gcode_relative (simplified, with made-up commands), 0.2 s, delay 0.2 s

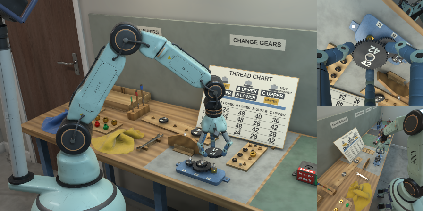R 170 -453 116, 0 1 -100, 28 96 1, 60, tips 0 -39 147, 33 19 146, -33 19 147. Base. Camera -1067 -644 863, 87 28 -40, 27 -96 -7

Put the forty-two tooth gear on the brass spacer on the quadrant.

G91 G1 X-0.2 Y-0.1 Z-11.7 A0.0 B0.0 C0.0 S45.7
